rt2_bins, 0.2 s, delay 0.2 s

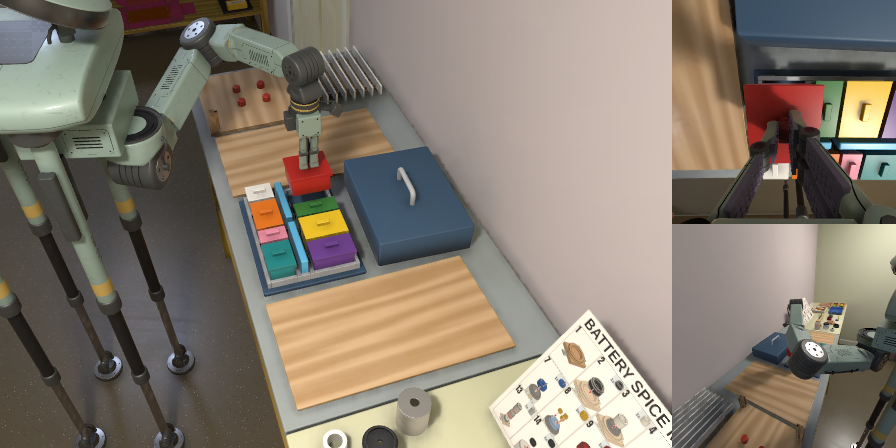R 593 62 154, 0 0 -100, 24 -97 0, 10. Base. Camera 609 -1097 1082, 3 71 -70, 100 -5 -1

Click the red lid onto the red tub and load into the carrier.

0 128 128 111 128 128 128 255 128 128 128
